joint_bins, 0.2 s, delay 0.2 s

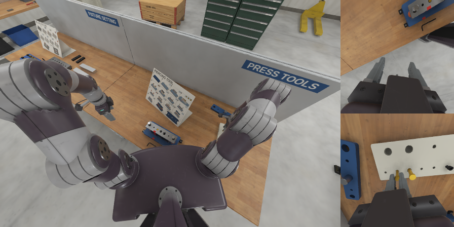R joints 47 40 38 90 -1 12 66, 305 -451 70, 0 -1 -100, -93 36 0, 13. L joints 20 2 24 112 0 42 -94, 359 296 314, 1 0 -100, -96 -28 -1, 66. Torso joints 856. Base. Camera 9 -7 866, 50 -4 -86, -9 -100 0

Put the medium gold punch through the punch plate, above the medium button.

128 120 127 134 128 131 128 1 128 128 128 128 128 128 128 179 128 128 128 128
